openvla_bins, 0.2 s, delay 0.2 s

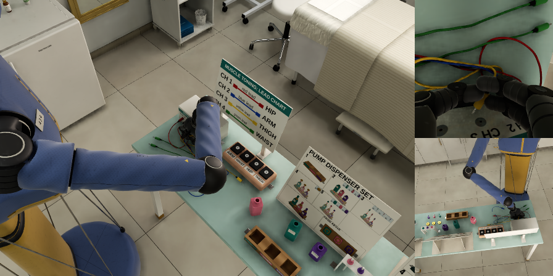R -88 -1 1843, -23 36 91, -66 -74 13, 0, tips 0 -11 159, 15 -1 157, -15 12 161. Base. Camera 2337, 0 -60 -80

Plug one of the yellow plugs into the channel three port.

127 127 125 128 127 124 0 128 128 128 128 128 128 128 128 128 128 128 128
